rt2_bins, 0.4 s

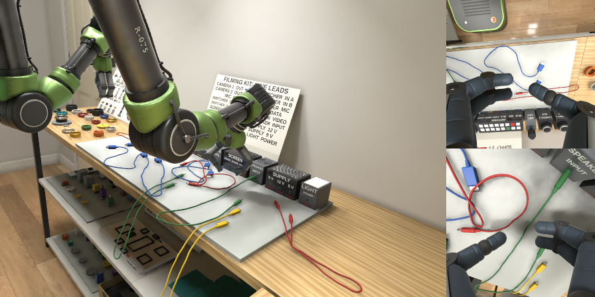R 547 -75 70, 8 2 -100, 59 -81 3, 37, tips 0 -28 130, 12 27 131, -12 27 130. L 371 370 230, 0 0 -100, 18 98 0, 20, tips 0 19 130, 12 -18 131, -12 -18 131. Base. Camera -97 -672 447, 68 66 -33, 71 -70 7

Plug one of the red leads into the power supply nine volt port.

0 113 144 132 126 129 60 214 128 131 125 128 127 126 128 127 126 128 128 128 128 128 128 213 128 128 128 128 128 128 128 128 128 128 128 128
